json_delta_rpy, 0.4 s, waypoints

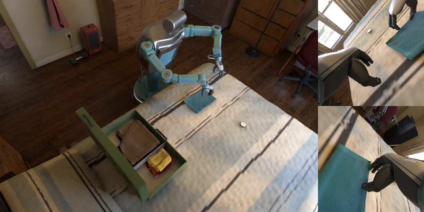R 692 10 89, 12 -12 -99, 43 90 -6, 46, tips 15 16 124, 21 77 126, 4 77 125. L 603 247 140, -3 0 -100, -99 14 3, 54, tips 15 -13 125, 21 -81 125, 4 -81 125. Base. Camera 1229 -1156 1409, -42 45 -79, 66 75 7

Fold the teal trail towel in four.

{"right": {"position": {"x": -21.0, "y": 80.4, "z": -29.8}, "rotation": {"roll": -2.3, "pitch": -3.0, "yaw": 23.9}, "grip": 0.49, "thumb": {"thumb_x": 0.2, "thumb_y": -0.7, "thumb_z": 0.0}, "index": {"index_x": 0.0, "index_y": 0.1, "index_z": 0.0}, "middle": {"middle_x": 0.0, "middle_y": 0.1, "middle_z": 0.0}}, "left": {"position": {"x": -21.5, "y": 16.2, "z": 6.1}, "rotation": {"roll": 0.0, "pitch": 0.1, "yaw": 0.0}, "thumb": {"thumb_x": 0.1, "thumb_y": 0.9, "thumb_z": 0.0}, "index": {"index_x": 0.0, "index_y": -0.2, "index_z": 0.0}, "middle": {"middle_x": 0.1, "middle_y": 0.5, "middle_z": -0.1}}}
